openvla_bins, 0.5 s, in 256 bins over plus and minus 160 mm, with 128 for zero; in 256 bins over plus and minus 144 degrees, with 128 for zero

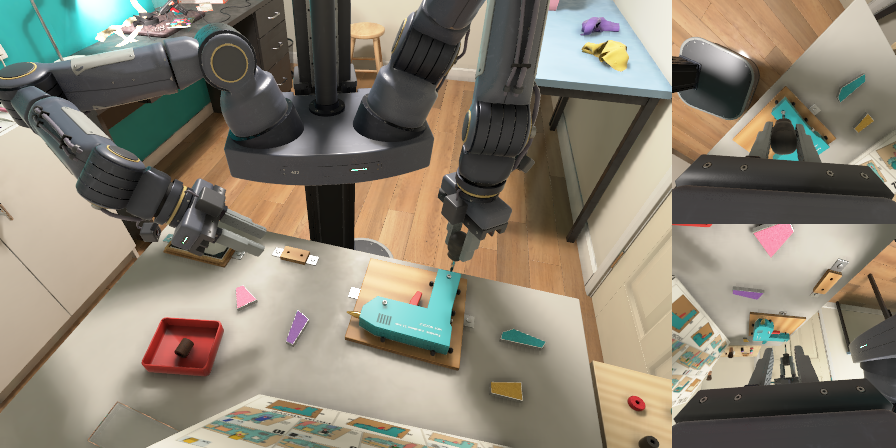R -130 26 626, 80 40 45, -5 -70 71, 30. L 212 38 658, 1 73 68, 39 63 -68, 31. Base. Camera 616, -2 -72 -70

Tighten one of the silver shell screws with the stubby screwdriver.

128 128 128 128 128 128 69 127 125 127 127 87 88 0 128 128 128
